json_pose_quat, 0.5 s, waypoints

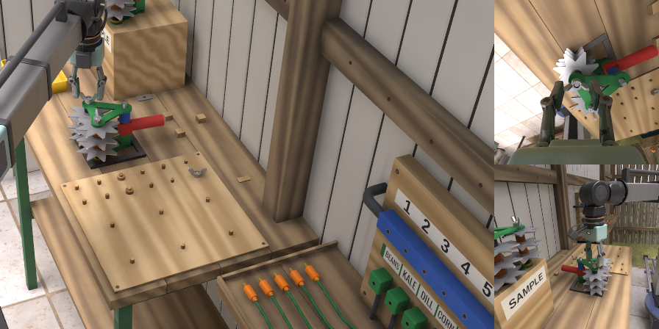R 672 -500 110, 0 -1 -100, -48 -88 1, 43. Base. Camera -866 -1 1184, 67 -41 -62, -46 -88 10
{"arm": {"position": [0.672, -0.500, 0.110], "rotation": [0.005, 0.969, -0.249, -0.001], "gripper": 0.043}, "base": [0.000, 0.000, 0.000]}

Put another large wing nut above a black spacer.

{"arm": {"position": [0.672, -0.499, 0.110], "rotation": [0.003, 0.629, -0.778, -0.001], "gripper": 0.040}}
